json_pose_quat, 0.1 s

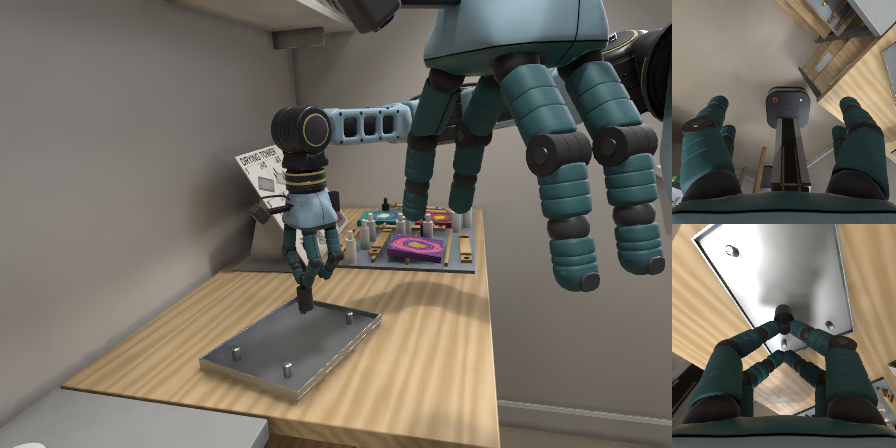R 481 -403 113, -1 0 -100, 23 -97 0, 6, tips 19 -11 130, 19 12 131, -19 6 128, -19 -5 129. L 498 40 303, 0 0 -100, 0 -100 0, 112, tips 19 66 131, 19 -66 131, -19 -66 131, -19 66 131. Base. Camera 667 241 372, -32 -91 -26, -94 35 -6
{"right": {"position": [0.481, -0.403, 0.113], "rotation": [0.000, -0.993, -0.117, 0.004], "gripper": 0.006, "thumb": [0.019, -0.011, 0.130], "index": [0.019, 0.012, 0.131], "middle": [-0.019, 0.006, 0.128], "ring": [-0.019, -0.005, 0.129]}, "left": {"position": [0.498, 0.040, 0.303], "rotation": [0.001, -1.000, 0.000, 0.001], "gripper": 0.112, "thumb": [0.019, 0.066, 0.131], "index": [0.019, -0.066, 0.131], "middle": [-0.019, -0.066, 0.131], "ring": [-0.019, 0.066, 0.131]}, "base": [0.000, 0.000, 0.000]}

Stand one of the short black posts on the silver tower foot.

{"right": {"position": [0.517, -0.335, 0.096], "rotation": [0.001, -0.993, -0.118, 0.000], "gripper": 0.000, "thumb": [0.019, 0.000, 0.125], "index": [0.019, -0.007, 0.121], "middle": [-0.019, -0.006, 0.122], "ring": [-0.019, 0.006, 0.122]}}
